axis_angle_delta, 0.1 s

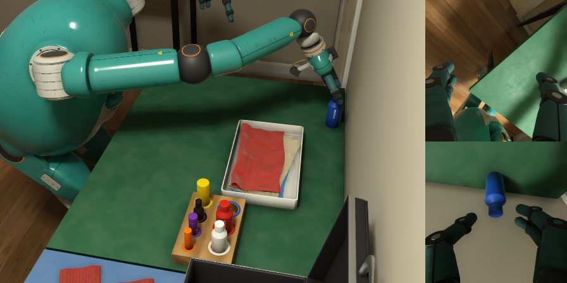R 769 42 112, 49 11 -87, -23 97 0, 62, tips 0 -40 145, 12 39 146, -12 39 147. L 381 307 203, 8 0 -100, 71 -71 6, 126, tips 0 75 145, 12 -74 146, -12 -74 146. Base. Camera 677 -1164 847, -16 77 -62, 98 21 0

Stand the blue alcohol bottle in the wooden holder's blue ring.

right position: 0.1 -0.1 -1.3; gripper: 6.2; thumb: 0.0 0.0 0.0; index: 0.0 0.0 0.0; middle: 0.0 0.0 0.0
left position: 0.0 0.0 0.0; thumb: 0.0 0.1 0.1; index: 0.0 0.0 0.0; middle: 0.0 0.0 0.0
